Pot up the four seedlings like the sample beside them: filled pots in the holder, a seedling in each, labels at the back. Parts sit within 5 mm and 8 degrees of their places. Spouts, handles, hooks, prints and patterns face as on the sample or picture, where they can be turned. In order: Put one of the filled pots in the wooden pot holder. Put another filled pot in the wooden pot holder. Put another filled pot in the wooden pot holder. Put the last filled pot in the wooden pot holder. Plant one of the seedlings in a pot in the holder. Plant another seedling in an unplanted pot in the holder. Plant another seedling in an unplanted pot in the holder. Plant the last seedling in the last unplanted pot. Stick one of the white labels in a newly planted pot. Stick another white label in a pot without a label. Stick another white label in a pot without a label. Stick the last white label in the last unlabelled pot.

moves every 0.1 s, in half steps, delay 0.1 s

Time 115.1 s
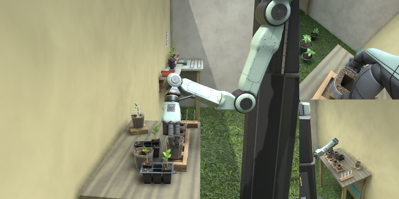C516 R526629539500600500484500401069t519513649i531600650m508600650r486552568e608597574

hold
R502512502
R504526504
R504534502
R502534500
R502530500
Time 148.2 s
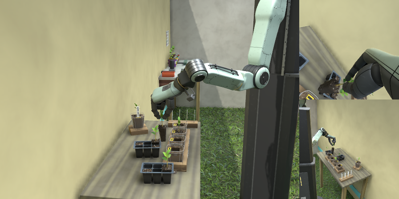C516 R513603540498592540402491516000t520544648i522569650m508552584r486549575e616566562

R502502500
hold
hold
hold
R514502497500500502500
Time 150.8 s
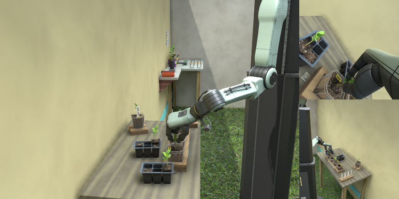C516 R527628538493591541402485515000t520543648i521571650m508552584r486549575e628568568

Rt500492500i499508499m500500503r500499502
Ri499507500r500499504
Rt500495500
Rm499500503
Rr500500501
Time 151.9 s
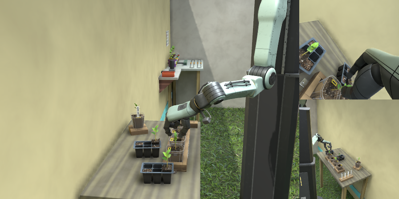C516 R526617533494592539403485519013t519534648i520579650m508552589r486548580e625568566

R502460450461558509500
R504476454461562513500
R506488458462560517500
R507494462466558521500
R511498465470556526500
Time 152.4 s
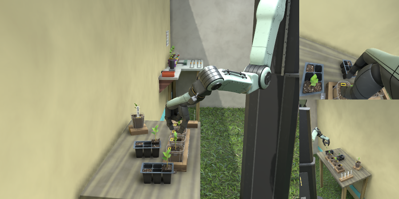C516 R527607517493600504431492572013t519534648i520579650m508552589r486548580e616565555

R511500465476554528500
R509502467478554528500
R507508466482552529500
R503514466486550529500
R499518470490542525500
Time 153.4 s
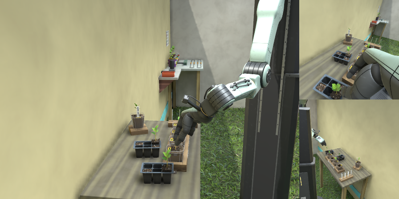C516 R526612504453588498496499600013t519534648i520579650m508552589r486548580e611560542

hold
R494512499t500502501i500496500
R486524501t500500501i500497499
R478540502500502500500t500502500i500495499m500500498r500500498
R472552504t500502500i500498500m500500501r500500501
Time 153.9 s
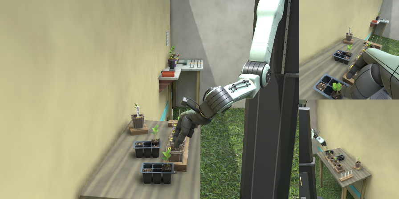C516 R525615504453588498495500600011t519535649i521576650m508552589r486548580e610560542

R472554504t500504499i500498500m501500500r500500499
R474550502m500500498r500500498
R480540500498500500500t500501500m500501500r500500501
R486526501i500501500m500500501
R494514501m500500502r500500502
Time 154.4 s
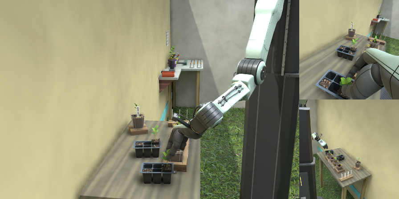C516 R517629504453588498497500600006t520538648i521573650m508553588r487548579e603555537

hold
hold
Rt500502500i500499500
Rt500505500i500496500
Rt500505500
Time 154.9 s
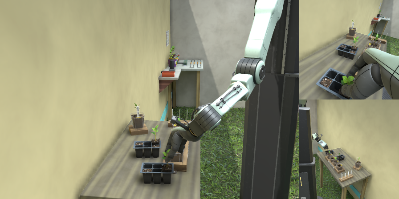C516 R517630505453588498496500600004t520540649i521573650m508552590r487548580e602555537

Rt500505500i501496500
Rt500504500i501496500
Rt500504500i501496500
Rt500501500i500499500
Rt500502499i500498499m500500498r500500498
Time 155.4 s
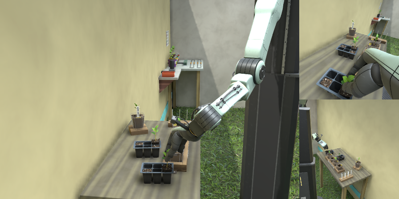C516 R517630505453588498496500600000t520544649i522569651m508552590r487548580e602555537

Rm500500497r500500497
Rt500505499i500496499m500500496r500500497
Rm500500497r500501497
Rm500500498
hold
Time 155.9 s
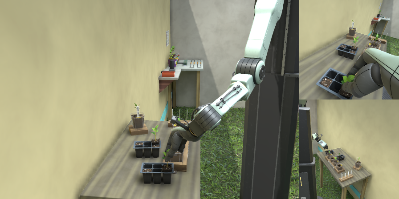C516 R517630505453588498496500600000t519545649i521569650m508553585r486549576e602555537

R500498500
R500484500
R500464500
R500432500
R500406502
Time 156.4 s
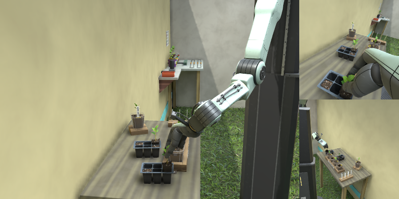C516 R517622504453588498496500600000t519545649i521569650m508553585r486549575e604557539

R497400512500494500500
R492402519500490500500
R487420537502480500500
R479442556502468500500
R476460572500462502500
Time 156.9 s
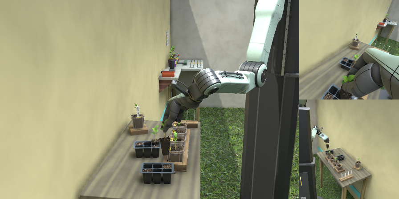C516 R514598512455589490480501598000t519545649i521569650m508553585r486549575e610562549

R475476584500454502500
R476494592502448502500
R482502593500448502500
R493504586500452502500
R501504578500456502500
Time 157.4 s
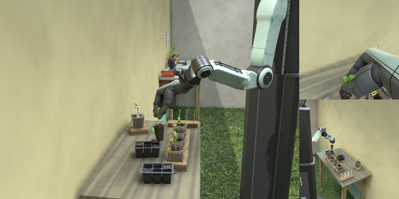C516 R509596535464589471439502579000t519545649i521569650m508553585r486549575e625568569

R506504573500458502500
R510504569500460502500
R517504564500462502500
R521504560500464502500
R521504560502466502500
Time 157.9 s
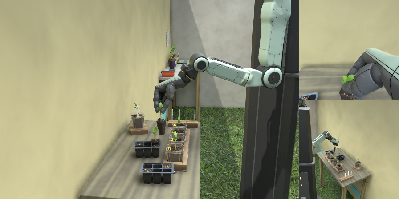C516 R513597552477588458414501550000t519545649i521569650m508553585r486549575e637569575

R523508560502466502500
R523514558500466500500
R522520552500468500500
R513526533500480500500
R507530515502490500500
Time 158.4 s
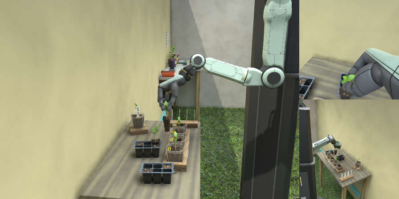C516 R519600566488588454403500525000t519545649i521569650m508553585r486549575e639569574

hold
R500506500
R500500500
hold
R504500498t502503499m500500499r500500499
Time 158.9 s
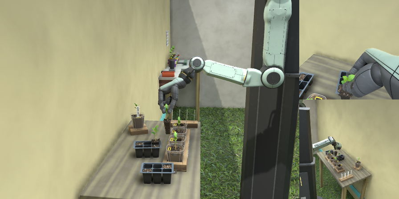C516 R519603567489588454403500523000t519545649i521569650m508553585r486549575e639569574

R516504497500500502500
R531508495500500504500
R549512490499502506500
R559520489499502508500
R543540494
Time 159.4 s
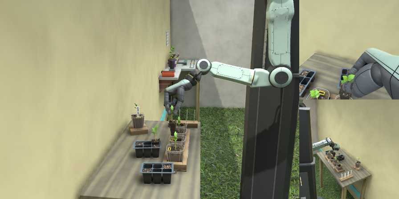C516 R529606565485588454403496524000t520545649i522569650m508553584r486549574e652567572

R520558498500500502500
R504566498
R500566500
R500554500
R502542500
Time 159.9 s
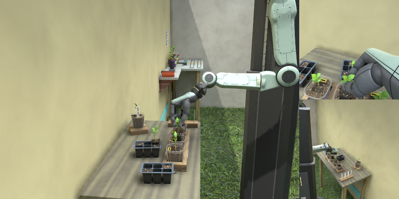C516 R531622565485587454403495523000t520545649i522569650m508553584r486549574e655567571

R502532500
R500522500t500503499
hold
R500502500
hold
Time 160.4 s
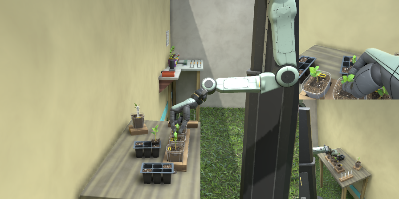C516 R532628565484587454403495524000t520545649i522569650m508553584r486549574e654567571

hold
R500502500t500502499i501498499
Rt500501500i500499500
Rt500499500i500501500
hold
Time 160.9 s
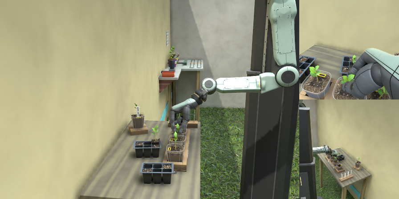C516 R532628565484587454403495524000t520544649i522569650m508553584r486549574e654567571

R500500500t500499500i500501500
Rt500499500i500502500
Rt500496500i499504500
Rt500491500i499507500m500500502r500500502
Rt500491500i499508500m500500503r500499503
Ri499505500r500499504
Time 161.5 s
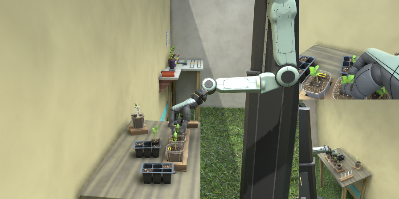C516 R532628565485587454403495524004t520540649i521574650m508553584r486549575e654567571

Rm500500503
Rr500500502
R500496502m500500502
R501486508
R503468516
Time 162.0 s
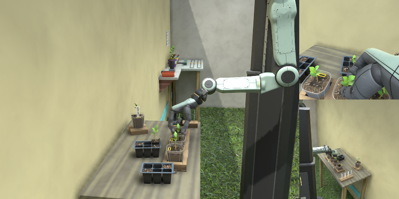C516 R532628565484587454403495524013t520534649i520579650m508552589r487548579e654567571

R504442528500506500500
R503428536500512500500
R500442528500524498500
R493462513500534498500
R489470507500538498500
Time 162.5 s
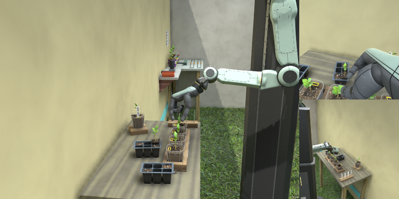C516 R532614572480588456406496533013t520534649i520579650m508553589r487548579e656566570

R490478503500538498500
R488486499500538500500
R488490495498536500500
R488492495498536498500
R486494495500538498500
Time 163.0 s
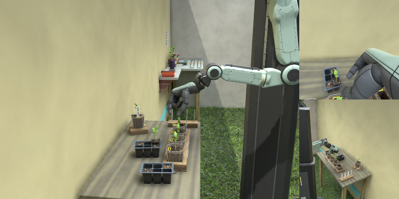C516 R528608573466588466426497567013t520534649i520579650m508553589r487548579e658566576

R487498493500540498500
R487500491500542498500
R483498491500544500500
R479500490498552500500
R475504488498560498500
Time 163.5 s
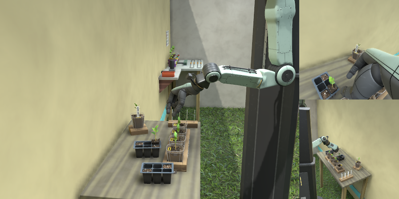C516 R524607572456588482458498591013t520534649i520579650m508553589r487548579e646568578

R469510485498564496500
R467516485498560498500
R473520490498542498500
R480520496498522498500
R492512499
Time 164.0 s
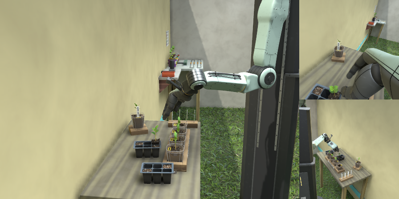C516 R517610569452588502504500600013t520534649i520579650m508553589r487548579e626568571

hold
hold
hold
R492512499t499502500i500498500
R486526501
